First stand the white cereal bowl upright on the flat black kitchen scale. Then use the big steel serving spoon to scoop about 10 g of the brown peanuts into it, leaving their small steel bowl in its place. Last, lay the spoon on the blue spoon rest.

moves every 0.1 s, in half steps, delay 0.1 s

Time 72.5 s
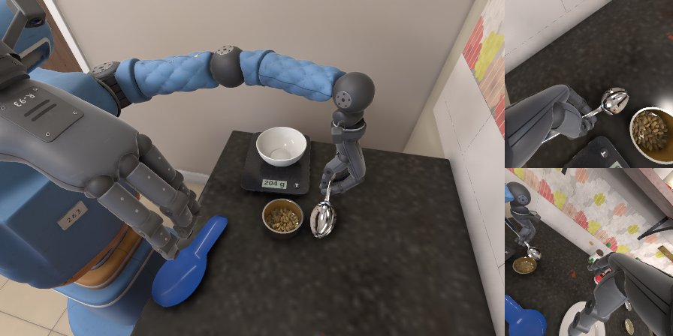C548 R471556290499600500594500465096t517487622i529606624m506607625r482607621e399538245 L538625346444583504422445529000t515453621i524447624m506447624r487449620e487578403

Lt506473484i498519490m500510495r500502499
Lt507470482i498522489r500502499
Lm500511494
Li498521489
L494498503
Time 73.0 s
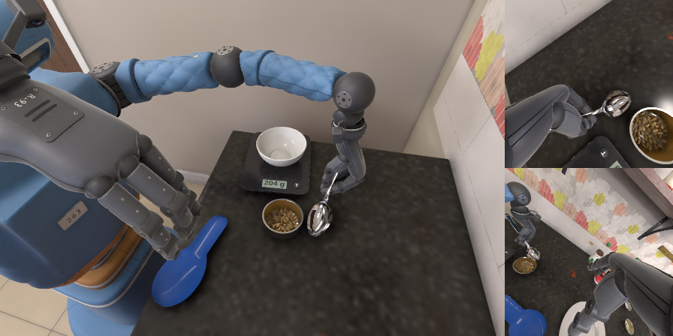C548 R471556290499600500594500465096t517487622i529606624m506607625r482607621e399538245 L539625346444583504422445529000t515450620i524447624m506446624r487451619e487578403

hold
hold
L496496501
hold
L496500501
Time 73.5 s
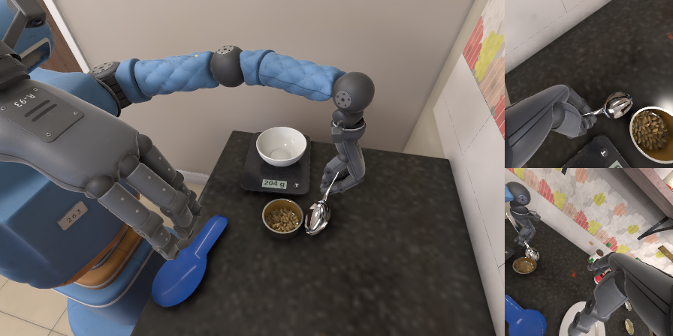C548 R471556290499600500594500465096t517487622i529606624m506607625r482607621e399538245 L538625346444583504422445529000t515450620i524447624m506446624r487452619e487578403

L498510500500498500500
L500518500500494500500
L500520500500494500500
L500520502500494500500
L500518502500494500500
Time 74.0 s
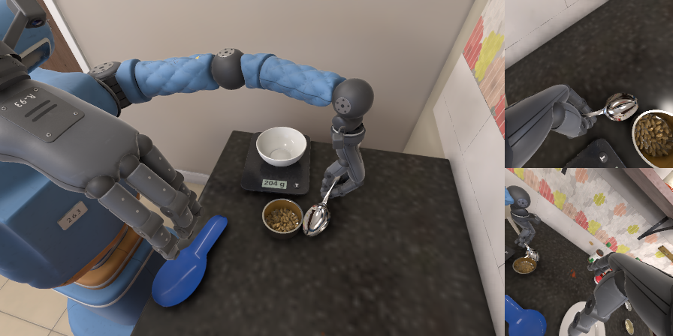C548 R471556290499600500594500465096t517487622i529606624m506607625r482607621e399538245 L539628346444582502421445527000t515450620i524447624m506446624r487452619e487580403

L500512500500496498500
L498504500500498498500
hold
hold
Lt506478488i499516493m500509496
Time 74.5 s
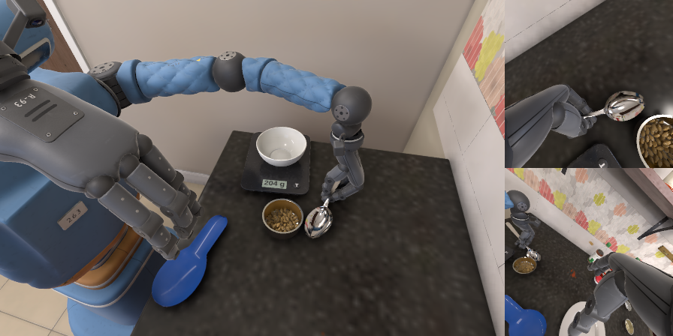C548 R471556290499600500594500465096t517487622i529606624m506607625r482607621e399538245 L540632346444583500420446524000t515450620i524447624m506446624r487452619e487582404

Lt502492497i500506498m500503499
Lt500501500i500499500m500499500r500499500
Lt500501500r500498500
Lt500501499i500499499m500498499r500497500
Lt500502499i500499499m500498499r500497500
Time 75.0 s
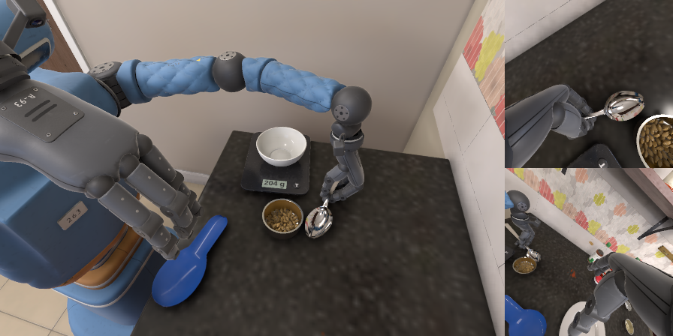C548 R471556290499600500594500465096t517487622i529606624m506607625r482607621e399538245 L540632346444583500420446525000t515453621i524445625m506445625r487450619e487582404

Lt500507501i500496500m500495500r499494500
Lt500512502i501494500m500494500r499489502
Lt501512502r499490502
Lt501509502r499490502
Lt501506501r499493501
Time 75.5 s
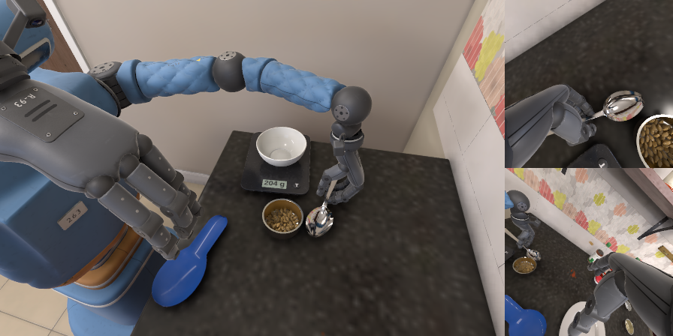C548 R471556290499600500594500465096t517487622i529606624m506607625r482607621e399538245 L540632346444583500420446525009t516464622i525438624m506439624r486438620e487582404

Lt501503501m500499501
Lm500499501
Lr500498501
Lr500499501
Lr500500501
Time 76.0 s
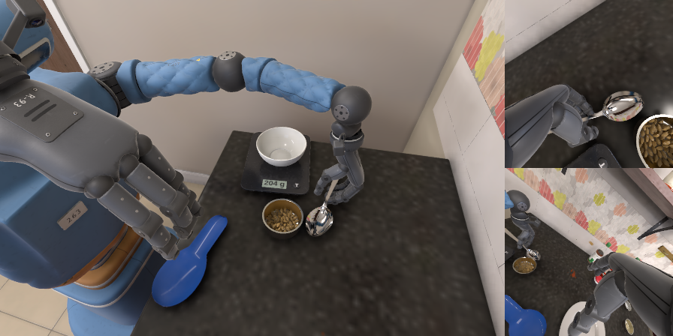C548 R471556290499600500594500465096t517487622i529606624m506607625r482607621e399538245 L540632346444583500420446524014t517469624i525438624m506438625r486434621e487581403

hold
Lt500502500i500498500m500498500r500498500
L494498503499500490500r500498500
L492498503497498480500t500502500m500498500
L490498503496498474500m500498500r500499500
